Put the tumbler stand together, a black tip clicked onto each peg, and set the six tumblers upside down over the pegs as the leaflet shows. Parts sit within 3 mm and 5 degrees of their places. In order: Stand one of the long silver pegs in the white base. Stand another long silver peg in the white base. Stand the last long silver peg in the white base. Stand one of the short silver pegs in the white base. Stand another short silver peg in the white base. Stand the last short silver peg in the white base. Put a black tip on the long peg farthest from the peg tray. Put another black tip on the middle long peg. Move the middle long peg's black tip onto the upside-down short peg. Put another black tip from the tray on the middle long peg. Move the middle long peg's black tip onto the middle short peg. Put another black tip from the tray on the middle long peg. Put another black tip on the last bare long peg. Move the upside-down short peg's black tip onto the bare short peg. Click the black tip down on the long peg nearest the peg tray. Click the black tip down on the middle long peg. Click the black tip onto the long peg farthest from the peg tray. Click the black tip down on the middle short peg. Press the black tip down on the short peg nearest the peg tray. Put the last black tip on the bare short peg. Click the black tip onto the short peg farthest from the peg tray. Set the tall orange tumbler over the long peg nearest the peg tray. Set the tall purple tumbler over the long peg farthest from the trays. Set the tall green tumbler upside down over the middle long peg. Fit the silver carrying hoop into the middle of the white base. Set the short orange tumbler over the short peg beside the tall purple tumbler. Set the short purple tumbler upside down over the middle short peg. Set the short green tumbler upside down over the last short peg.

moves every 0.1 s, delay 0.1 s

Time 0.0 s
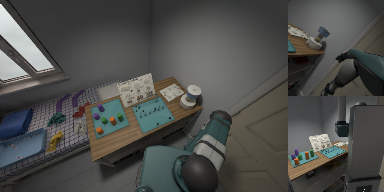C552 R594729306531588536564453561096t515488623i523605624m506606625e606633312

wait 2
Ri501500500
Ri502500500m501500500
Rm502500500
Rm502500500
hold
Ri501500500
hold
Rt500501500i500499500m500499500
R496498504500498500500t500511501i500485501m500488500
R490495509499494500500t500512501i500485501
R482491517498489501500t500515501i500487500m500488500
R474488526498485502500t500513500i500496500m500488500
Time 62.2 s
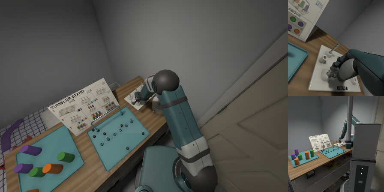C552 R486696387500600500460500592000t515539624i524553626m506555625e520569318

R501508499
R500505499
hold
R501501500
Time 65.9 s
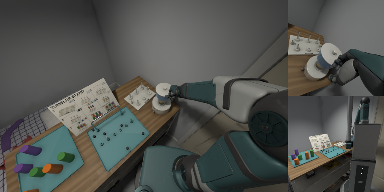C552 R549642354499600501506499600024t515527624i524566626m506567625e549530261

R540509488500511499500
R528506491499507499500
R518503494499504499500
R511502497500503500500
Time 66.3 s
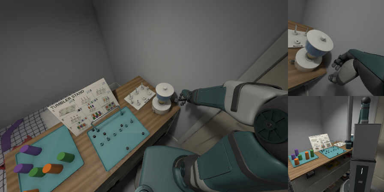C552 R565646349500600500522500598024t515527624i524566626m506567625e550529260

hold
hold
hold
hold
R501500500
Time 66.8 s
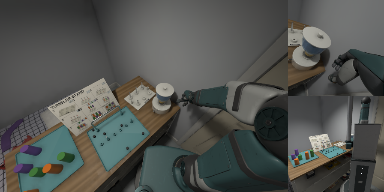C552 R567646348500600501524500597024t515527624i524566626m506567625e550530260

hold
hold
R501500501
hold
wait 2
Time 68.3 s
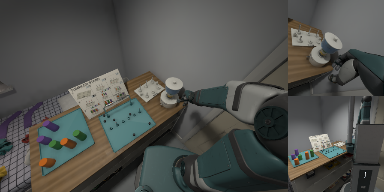C552 R567646348500600500524500597024t515527624i524566626m506567625e550530260

R500500499500499500500 B433496562
R500500500 B431496565
B431496565
B431496564
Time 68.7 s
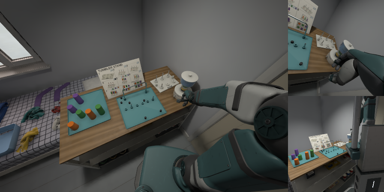C552 R567646349500600500523500597024t515527624i524566626m506567625e550530261

B434496563
B438496559
R500500500500500500500 B443497553
B449497546
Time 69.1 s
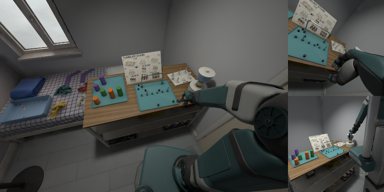C552 R568646349500600500523500597024t515527624i524566626m506567625e550530261

B458498540
R501500501 B467498531
B476499521
B486499511
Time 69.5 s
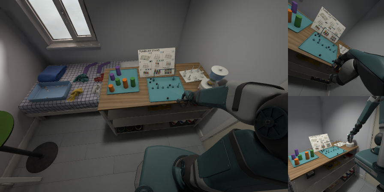C552 R568646349500600500523499597024t515527624i524566626m506567625e550530261

R501501501
hold
hold
hold
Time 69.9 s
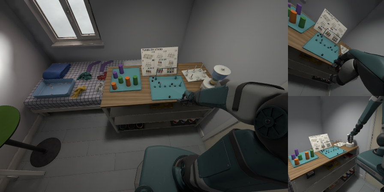C552 R568646348500600500523500597024t515527624i524566626m506567625e550530260

hold
hold
hold
hold
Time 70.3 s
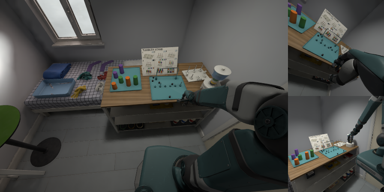C552 R568646348500600500523500597024t515527624i524566626m506567625e550530260

hold
B502500501
B509500508
B519500519
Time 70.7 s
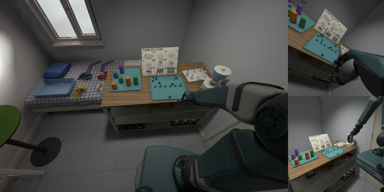C552 R568646349500600500523500597024t515527624i524566626m506567625e550530261

R500501502 B531501533
B542502546
B551503554
B558504560
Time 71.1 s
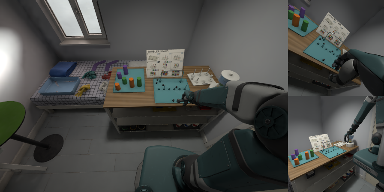C552 R567646349500600501523499597024t515527624i524566626m506567625e550530261

R499500501 B564505565
B567505566
B567505565
B566505563
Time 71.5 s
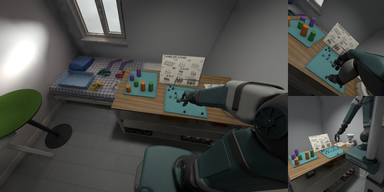C552 R567646348500600500523500597024t515527624i524566626m506567625e550530260

B562505559
B557504552
B549503543
B539503534
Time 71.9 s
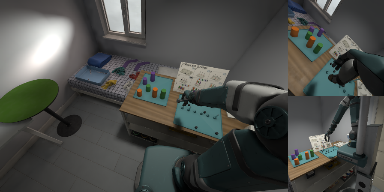C552 R567646348500600500523500597024t515527624i524566626m506567625e550530262

B528502525
R500499498 B516502512
R501499498
hold
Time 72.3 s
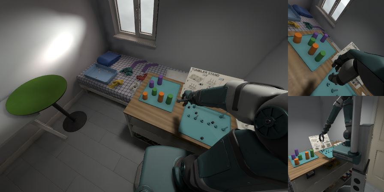C552 R567646348500600500523500597024t515527624i524566626m506567625e550530260

hold
hold
hold
hold
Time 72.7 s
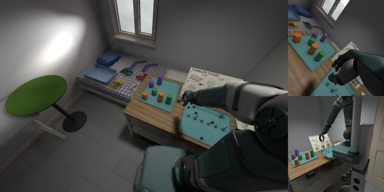C552 R568646348500600500523500597024t515527624i524566626m506567625e550530260

B500500500
R500503500e500503500
R500510500e500510500
R500518500e500517501
